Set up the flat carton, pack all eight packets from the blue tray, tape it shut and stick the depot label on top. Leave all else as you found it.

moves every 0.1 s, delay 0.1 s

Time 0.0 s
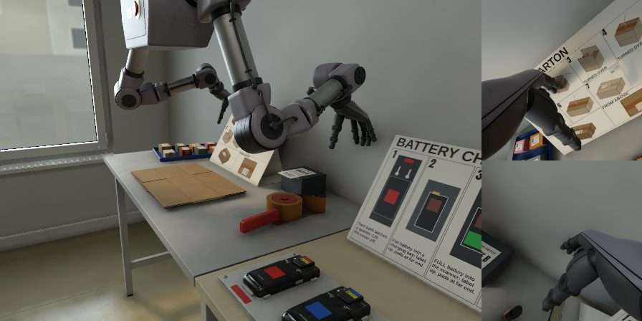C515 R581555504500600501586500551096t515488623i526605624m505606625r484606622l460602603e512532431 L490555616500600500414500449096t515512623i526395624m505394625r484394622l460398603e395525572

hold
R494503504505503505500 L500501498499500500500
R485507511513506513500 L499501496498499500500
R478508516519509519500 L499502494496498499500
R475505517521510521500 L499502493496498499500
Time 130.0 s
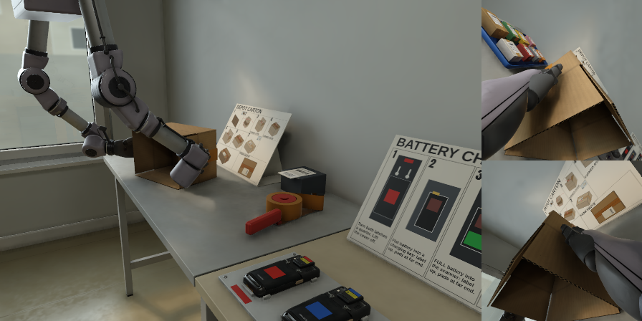C515 R446578556434502575575510566032t556604574i531645594m505658596r480647595l456622585e419514475 L405578589587502450451490414032t556396574i530356596m505343598r480354596l456378585e313512567

R498470504489496510500i500497504r500497504 L504470498488503510500i500501500m500506506r500502503
R499468506487496512500m500494507r501496505 L505468499485502511500i500504503m500506507r500503503
R501470507486496513500m500492510 L506470500484501511500i500502500m500507507r500503504
R503474507485496514500i499495506m500491511r501494506 L507473499484500511500i500504503m500505506r500502503
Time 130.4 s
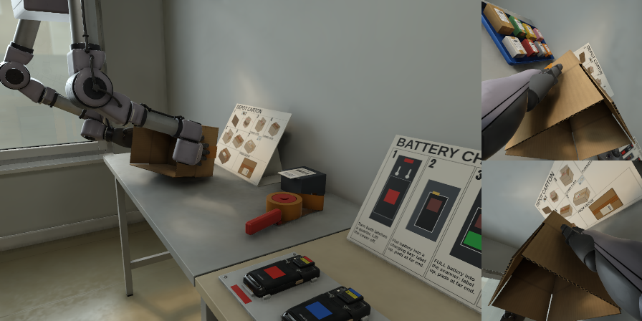C515 R446567557432505573571532563033t556604574i531646594m505658596r480647594l456622585e407514466 L405567589587505450455467417031t556396574i530356596m505343598r480354596l456378585e302507558

R503479507485495513500i499495506m500491511r501495505 L507478499484500511500i500503501m500506507r500503503
R503483508485495513500m500491510r501495506 L507481500484500511500i500502500m500505506
R503485510486494514500i500496504m500491510r501495505 L508484500484500510500m500506507
R503487510485494514500 L508486500483499510500i500501501m500506508
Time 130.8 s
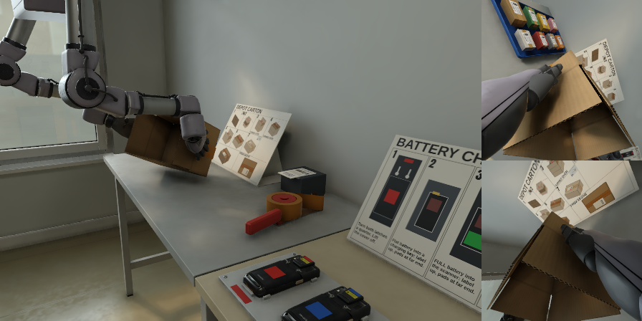C515 R449560558430510570562556554030t556604574i530643597m505655600r480644598l456622585e403514466 L406559590587510452465443425031t556396574i530357594m505343598r480354596l456378585e302504545

R503489510485494514500m500491509r500497504 L508489500482499510500i500501503m500507508
R503492511485494514500i500498502m500492509r500496504 L507492501482499510500i500502504m500508509
R504495513486494514500m500492509r500497503 L508494502482499509500m500510511
R504497514485494514500r500498502 L508497503482499508500r501504505
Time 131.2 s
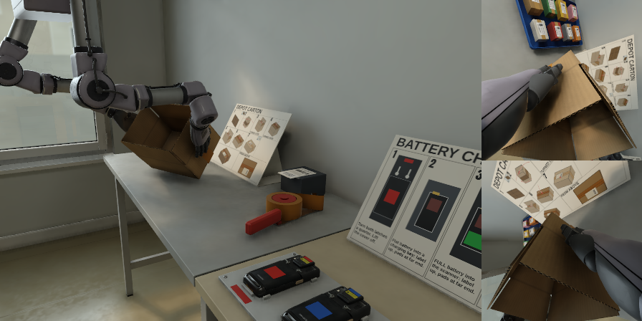C515 R451556561425514564549577541029t556604574i530642598m505654601r480643599l456622585e406515474 L408556591587514454480423440031t556396574i530356595m505343598r480354595l456378585e307505539

R503499514485494514500m500492508 L509499504481499508500i500503503r501504505
R503502515485495514500m500493507 L508502504481499508500i500503503r501504505
R503505515485495514500i500499502r500498502 L509504505481499508500i500501501m500510511r501505506
R503507516485495514500m500491509 L510506506481499507500i500500501m500510511
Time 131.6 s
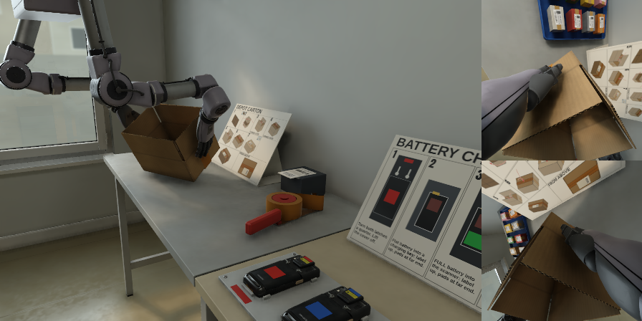C515 R455557565420516558534591522029t556604574i530642598m505654601r480644598l456622585e413515486 L409557593587516454495409459030t556396574i530357596m505344599r480355597l456378585e311507543

R503511517485496514500i500499502m500490510r500498502 L510510509481499507500m500510512
R503517518485497513500i500499501 L510516510481499507500i500501502m500511512
R503523518484498514500i500499502 L511522511480499507500i500503504m500512513
R503527519484498514500i500499501m500490511 L512526512480499507500
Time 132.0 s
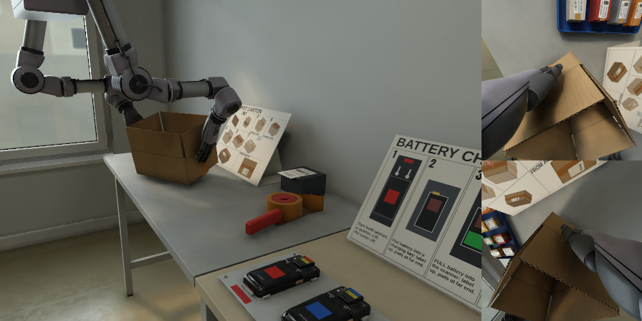C515 R458562571416517551520598500029t556604574i530643598m505654600r480644598l456622585e423511500 L411562597586517453510402482030t556396574i530357597m505345600r480356598l456378585e316511553

R501523516487499512500m500489511 L512522510483500505500m500512512
R498512510i500500499 L509511505490500501500
R499503500500500504500r500499502 L500501500496500498500
R506498490504500502500i500499500 L488496501501499495500i500501501r500502502
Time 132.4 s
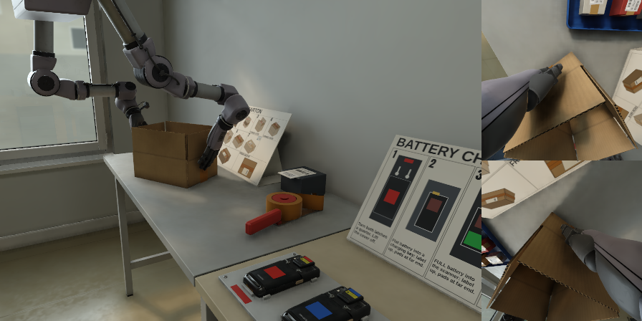C515 R460569575414517548511598484029t556604574i530643598m505653602r480643599l456622585e435503513 L414569601585518450520402499029t556396574i530358599m505347602r480357599l456378585e322514566

R513488484507500501500i500500499m500490510 L479487504503499493500
R515472483509500499500m500494506r500501499 L477472505505500493500i500498498m500508507r500498497
R512459484509500497500m500504497r500501498 L479459503507500494500m500496496r500497496
R508450485508500496500i500500501m500509492r500502497 L483450500508500494500i500498498m500492492
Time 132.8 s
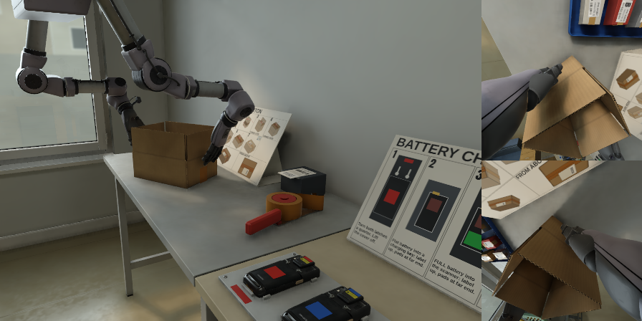C515 R465562569414515549513599493024t556604574i530642597m505644612r480644599l456622585e436505507 L406562603586515451513401493023t556396574i530358598m505358613r480358600l456378585e311511567

R506456488507500497500m500508492r500501498 L488457498506500495500m500491491r500498498
R503476494i500500501m500505494r500500499 L495476499m500494494
L499492500
hold
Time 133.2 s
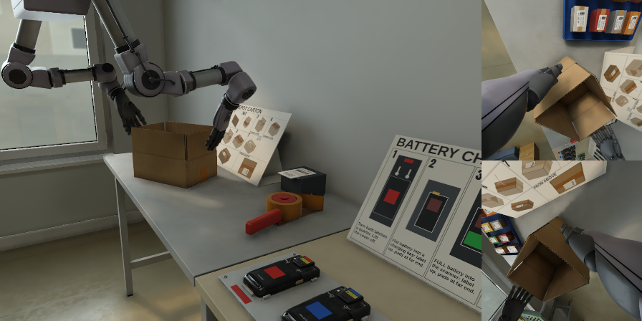C515 R467548565415515550517599501029t556604574i530643597m505653603r480644597l456622585e433509498 L402548602587514452508401486029t556396574i530357597m505347603r480355597l456378585e299506567

R500500500
hold
hold
R501499500i500500499
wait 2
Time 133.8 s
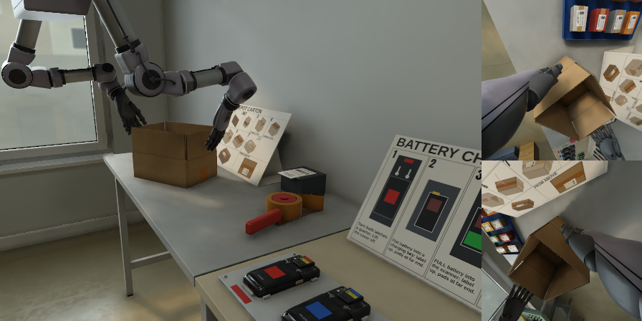C515 R467548566414514550516599501029t556604574i530643598m505654602r480644597l456622585e433509498 L402548602587514452508401486029t556396574i530357597m505347602r480355597l456378585e299506567

hold
L489511519509505504500
L477521537518510507500
L470523549523512509500
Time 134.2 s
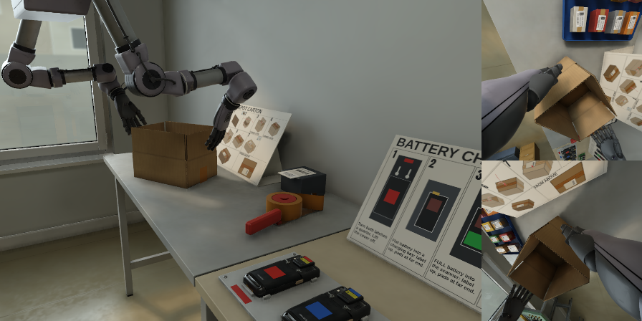C515 R467548565414514550516599501029t556604574i530643597m505654602r480644597l456622585e433509498 L400549604585517451509402482029t556396574i530357597m505347602r480355597l456378585e298506569

L470520550523512510500
L471516549521512510500
L470512551521512510500
L470508551520512510500
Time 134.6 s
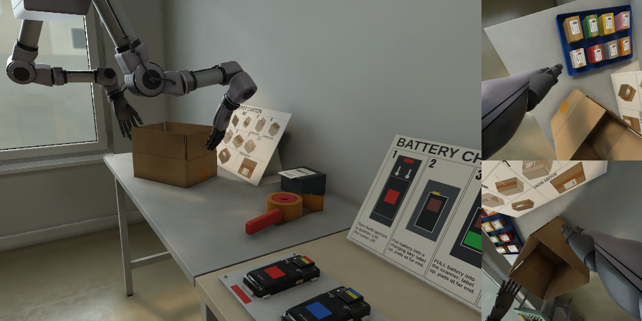C515 R467548565414514550516599501029t556604574i530643597m505654602r480644597l456622585e433509498 L388559624572544446515414451029t556396574i530357597m505347602r480355597l456378585e294502584

L470505550519512510500
L470502552518512511500
L470498552518511511500
L471494552518512511500
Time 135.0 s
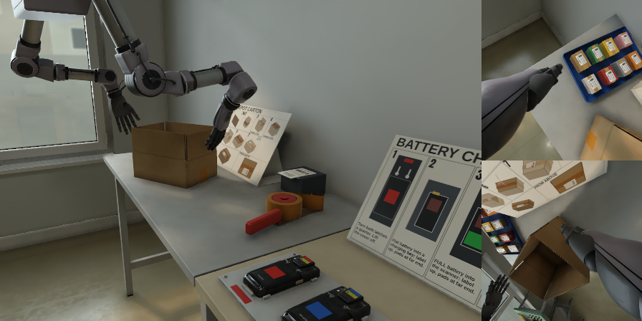C515 R467548566414514550516599501029t556604574i530643597m505654602r480644597l456622585e433509498 L374562645555567450515433427029t556396574i530357597m505347602r480355597l456378585e290496596

L470492551517512512500
L472489550516511512500
L473487547515510511500
L477487540512508510500
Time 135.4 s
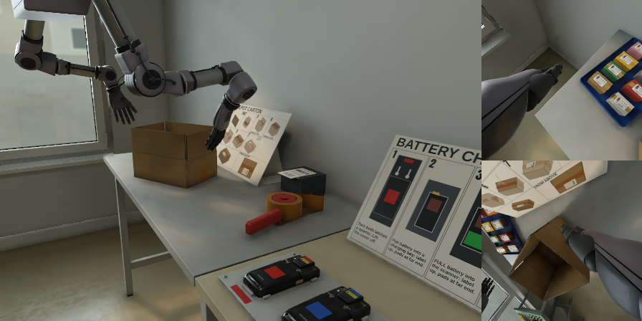C515 R467548566414514550516599501029t556604574i530643597m505654602r480644597l456622585e433509498 L362560667535585460511454412029t556396574i530357597m505347602r480355597l456378585e289489607

L482489531509506508500
L490493518506504505500
hold
hold
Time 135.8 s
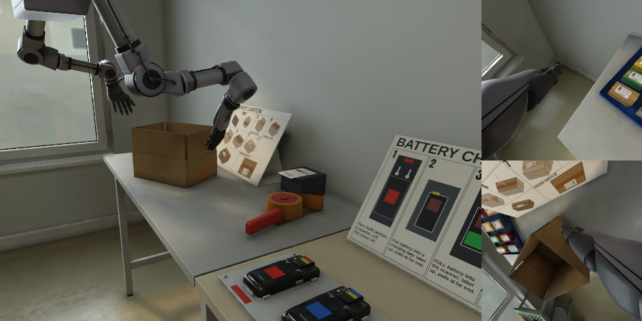C515 R467548566414514550516599501029t556604574i530643597m505654602r480644597l456622585e433509498 L353555680522593470506468406029t556396574i530357597m505347602r480355597l456378585e288484613

hold
hold
B499502495
B497506487
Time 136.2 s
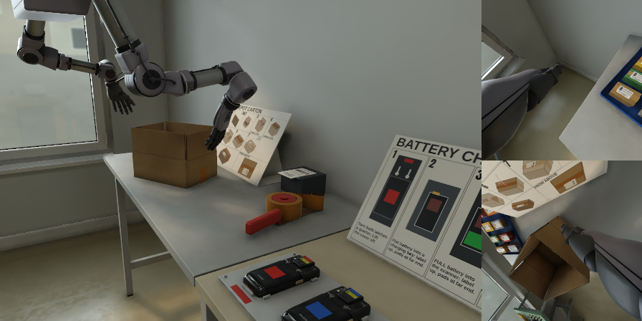C515 R467548565414514550516599501029t556604574i530643597m505654602r480644597l456622585e433509498 L353555680521593470506468405029t556396574i530357597m505347602r480355597l456378585e288484613

B494510476
B491514467
B489518457
B487522449
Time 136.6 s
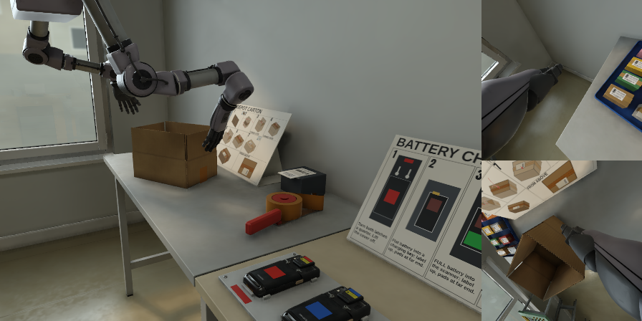C515 R466548560418514556516599500029t556604574i530643597m505654602r480644597l456622585e428509495 L361556682519593469499468405029t556396574i530357597m505347602r480355597l456378585e290484618

B485525440
B484528433
B483531427
B482533424
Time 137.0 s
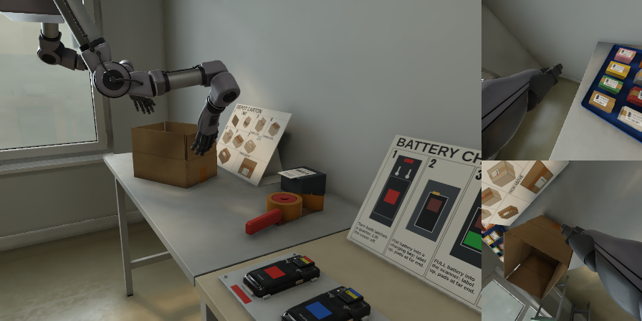C515 R460548546429514569516599497029t556604574i530643597m505654602r480644597l456622585e413509489 L378556685513593466483468407029t556396574i530357597m505347602r480355597l456378585e297484633

B480535418
B480536416
B480537414
B480538413
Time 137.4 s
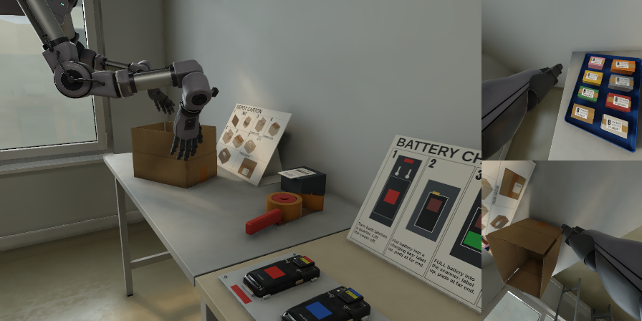C515 R449548530447514584515599493029t556604574i530643597m505654602r480644597l456622585e391509486 L401556684505593464462468413029t556396574i530357597m505347602r480355597l456378585e310484652

B480537414
B480537414
B481535419
B482532425
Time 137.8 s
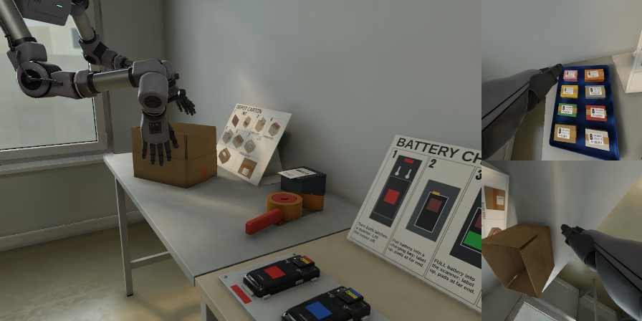C515 R434548516469514594513599490029t556604574i530643597m505654602r480644597l456622585e366509487 L425556678496593464442468425029t556396574i530357597m505347602r480355597l456378585e329485669

B482531427
B484527435
B486525441
B488521450
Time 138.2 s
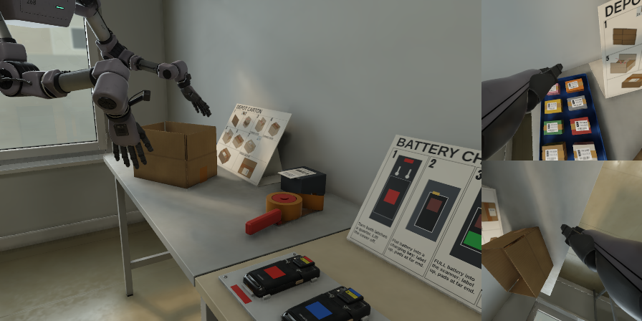C515 R419548508489514598511599487029t556604574i530643597m505654602r480644597l456622585e347509494 L442556668489593465428468438029t556396574i530357597m505347602r480355597l456378585e347484679

B490518459
B492513468
B494509477
B496505488
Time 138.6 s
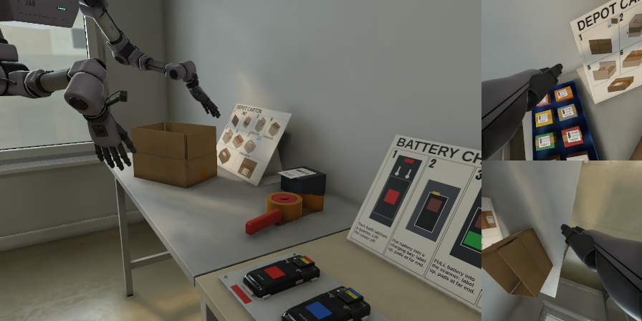C515 R411548505500514599509599486029t556604574i530643597m505654602r480644597l456622585e336509499 L452555661485593467422468447029t556396574i530357597m505347602r480355597l456378585e359484683

hold
hold
hold
hold
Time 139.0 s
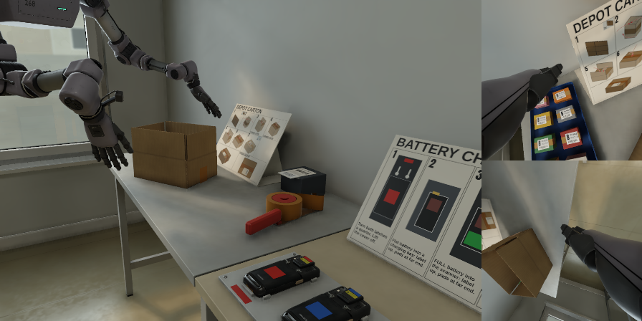C515 R410548505501514599509599486029t556604574i530643597m505654602r480644597l456622585e334509500 L452555661485593467421468448029t556396574i530357597m505347602r480355597l456378585e361484684

hold
hold
R500505500e500505500 L500505500e500505500
R500514500e500514500 L500514500e500514500
R500522500e500521500 L500522500e500522499
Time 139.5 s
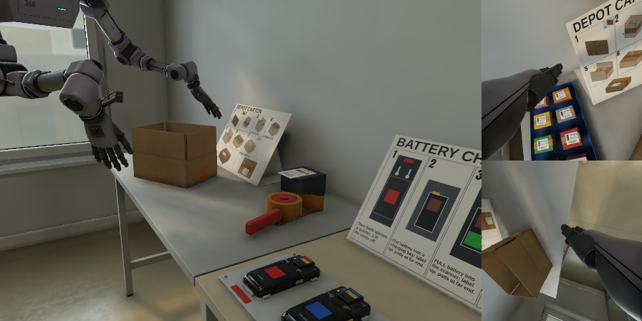C515 R410549505501514599509599486029t556604574i530643597m505654602r480644597l456622585e334509500 L452557661485593467421468448029t556396574i530357597m505347602r480355597l456378585e361485684

R500525500e500523500 L500525500e500525498
R500522500e500522500 L500523500e500523499
R500517500e499521500 L500518500e500518502
R500509500e499513500 Le500509503
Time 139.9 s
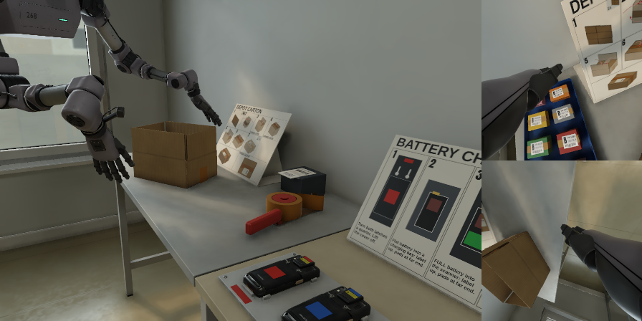C515 R410559505501514599509599486029t556604574i530643597m505654602r480644597l456622585e334518500 L452567661485593467421468448029t556396574i530357597m505347602r480355597l456378585e361494683

L500502500
hold
hold
hold
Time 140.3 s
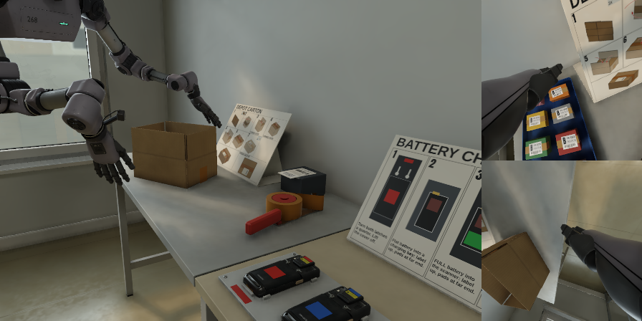C515 R410560505501514599509599486029t556604574i530643597m505654602r480644597l456622585e334521500 L452568660485593467421468448029t556396574i530357597m505347602r480355597l456378585e361497684

hold
Lt509506503i499504504m500502501r500501501
Lt522529518i498514514m500510509r502521516l501506506
Lt517559537i497523520m500527519r506566521l508538519
Lt486584546i497530521m500535518r509597490l516574503
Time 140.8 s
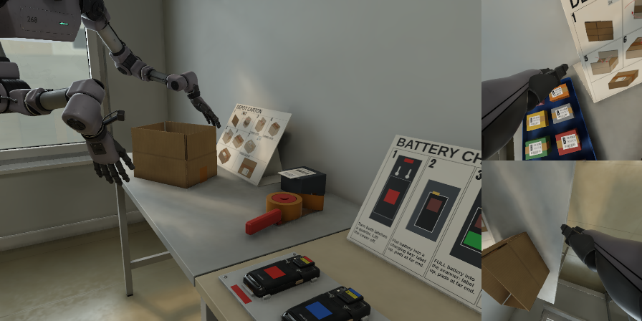C515 R410560505501514599509599486029t556604574i530643597m505654602r480644597l456622585e334521500 L452568661485593467421468448036t571410583i529365606m505353608r481367607l457381589e361497684

Lt444586535i498521513m500532513r506580455l515575471
Lt443562515i498516508m500520506r503540452l509545458
Lt462532501m500511502l502513469
Lt486514497r500501493
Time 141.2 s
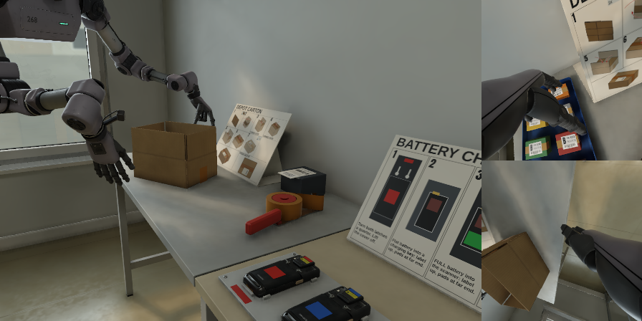C515 R410560505501514599509599486029t556604574i530643597m505654602r480644597l456622585e334521500 L452568660485593467421468448096t524503626i526392623m505390625r489460572l473462566e361497684

L502501501t494501499i500503501m500504500r500500495l500501496
L513508512504503497500t497495500i500505501m500505500l500500498
L527516524508507493500t498490501i499507501m500508500
L533523529511510492500t500488500i499509500m500510500
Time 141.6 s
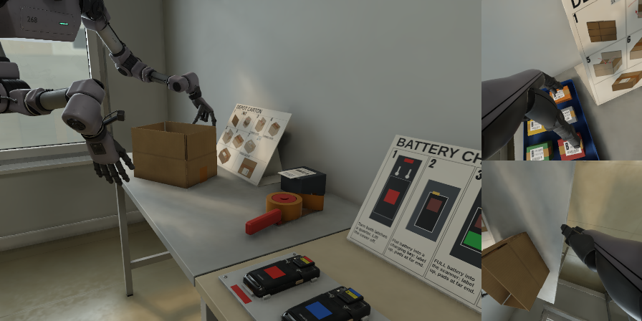C515 R410560505501514599509599486029t556604574i530643597m505654602r480644597l456622585e334521500 L456570664486595470419472449095t515507624i526398625m505396625r489460566l473463560e362498682

L532526528512511493500t500491500i499510500m500511500
L526528521513512495500i499510500m500511500
L519525514512511497500i500505500m500505500
L510517507508507498500t500500498i500505500m500505500
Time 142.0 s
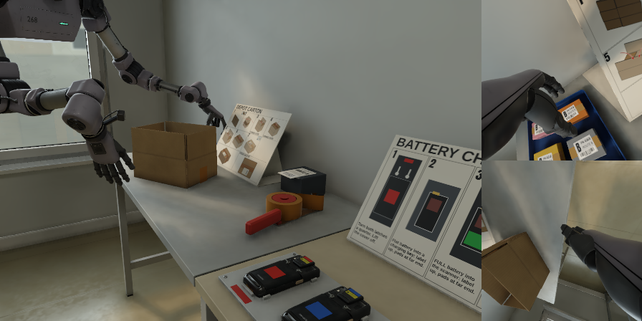C515 R410560505501514599509599486029t556604574i530643597m505654602r480644597l456622585e334521500 L468580675491599488410486460070t515495626i524410625m505410625r489460566l473462559e370507670

L504507503m500503500
Li500501500m500501500
Lt500494500i500502500m500502500r500500499
Lt500499500i500501500m500501500r500500501
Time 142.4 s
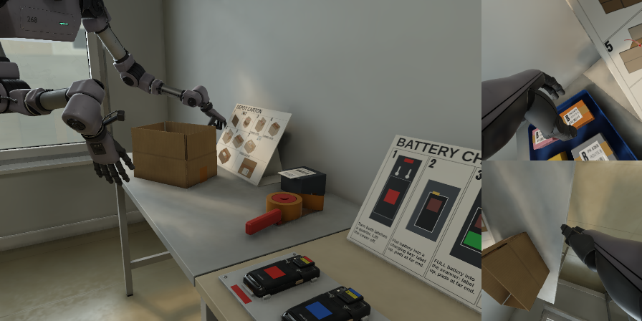C515 R410560505501514599509599486029t556604574i530643597m505654602r480644597l456622585e334521500 L470583676491599493408489463067t515495624i524413625m505413625r489460566l473462559e373509665

Lt500498500r500500501
L500502499r500500501
L500515496500498500500
L501530492500496500500
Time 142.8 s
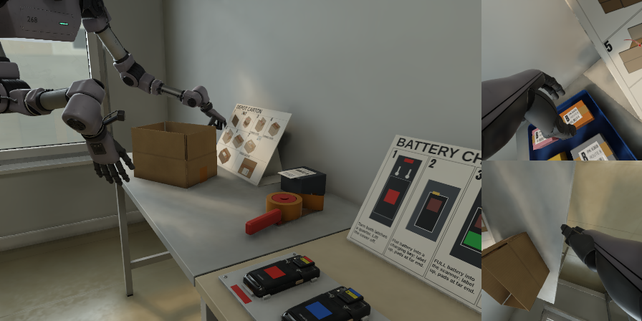C515 R410560505501514599509599486029t556604574i530643597m505654602r480644597l456622585e334521500 L470584676492599493408489462064t515493624i524414625m505414625r489460567l473462559e373509665

L500534491
L500528495
L500522500501499500500
L500520501
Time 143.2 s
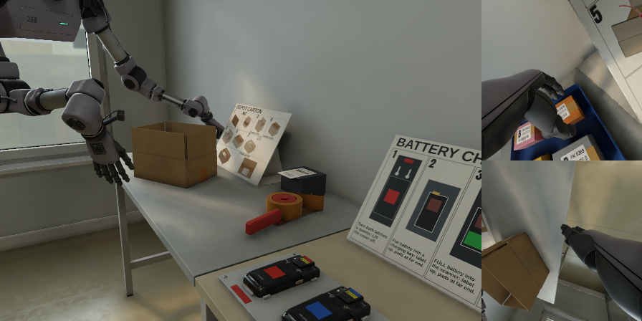C515 R410560505501514599509599486029t556604574i530643597m505654602r480644597l456622585e334521500 L470596673492599492409489459064t515493624i524414625m505414625r489460567l473462559e377513656

L500513499
hold
hold
hold
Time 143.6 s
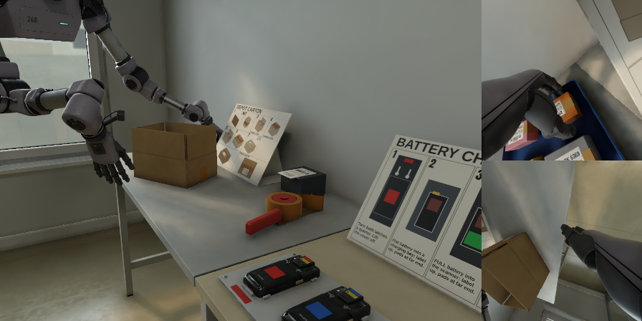C515 R410560505501514599509599486029t556604574i530643597m505654602r480644597l456622585e334521500 L470601673492599493410489459063t515493624i524414625m505415625r489460567l473462559e380514651

Lt500499500i500501500m500501500
Lt500495500i500505500m500505500
hold
Lt500495500i500505500m500505500
Lt500496500i500505500m500505500
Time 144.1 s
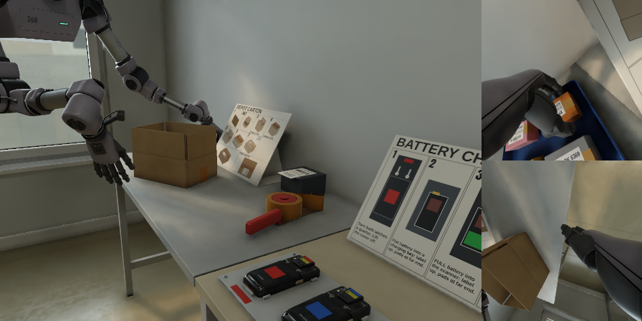C515 R410560505501514599509599486029t556604574i530643597m505654602r480644597l456622585e334521500 L470601673492599493410489459055t515489624i524418625m505419625r489460567l473462559e380514651

Lt500496500i500505500m500505500
Lt500496500i500505500m500505500
Lt500501500i500505500m500499500
Lt500498500i500501500m500501500
Lt500491499i500503499m500504499r500500498l500500499
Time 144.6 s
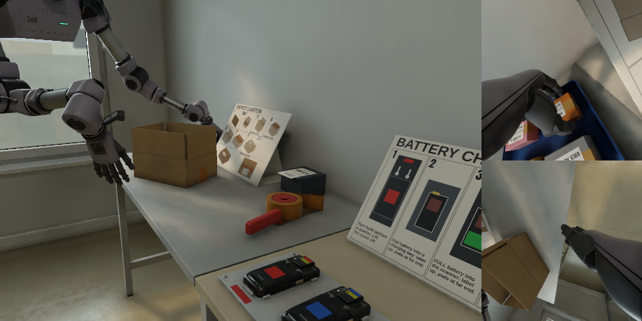C515 R410560505501514599509599486029t556604574i530643597m505654602r480644597l456622585e334521500 L470601673492599493410489459049t515487625i523424626m505422625r489460567l473462559e380514651

Lt501483498i500506499m500508499r500500497l500500497
Lt501481497i499508499m500508498
L500498500t501481497i499509499m500509498r500500497
L500480501500501500500i499510499m500510498r500500497l500500498
L500459500501502499500l500500498
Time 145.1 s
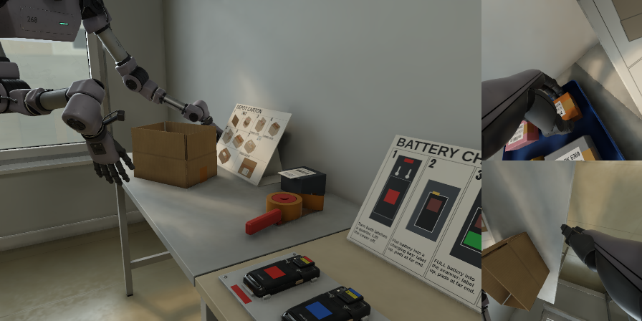C515 R410560505501514599509599486029t556604574i530643597m505654602r480644597l456622585e334521500 L470600673492599493410489459045t515484624i523424625m505423625r489460563l473462557e380514652

L492454492503508500500t502482497r500500497l500500498
L481463479504515502500l500500498
L473474471505519503500r500499497l500499498
L471481470506520503500
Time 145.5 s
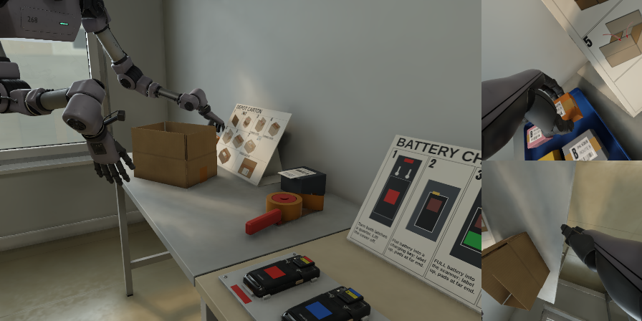C515 R410560505501514599509599486029t556604574i530643597m505654602r480644597l456622585e334521500 L467585670491600498406491468045t515484624i523424626m505424626r489460560l473462554e369512663

L470484471506520502500
L468484470505521502500r500499498l500499498
L468483470504520502500
L469479469504521501500
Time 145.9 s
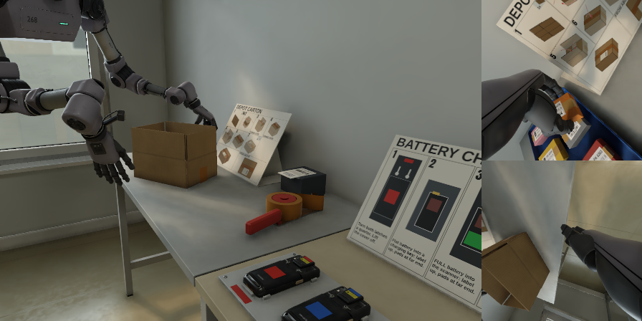C515 R410560505501514599509599486029t556604574i530643597m505654602r480644597l456622585e334521500 L455578659490599509401490494045t515484624i523424626m505424626r488459558l473461553e357511669

L472475468504520499500
L475471467504520498500
L478466466504520497500
L483462465504520495500
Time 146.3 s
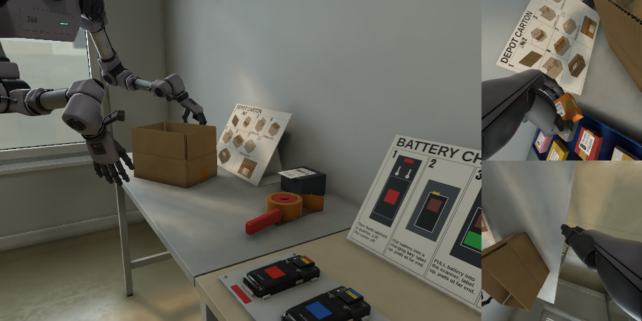C515 R410560505501514599509599486029t556604574i530643597m505654602r480644597l456622585e334521500 L443568646495598518403491521045t515484624i523424626m505424626r488458556l472461551e347508673

L486460464503519493500
L487459462501518492500
L486464458497514493500
L484472454493510494500
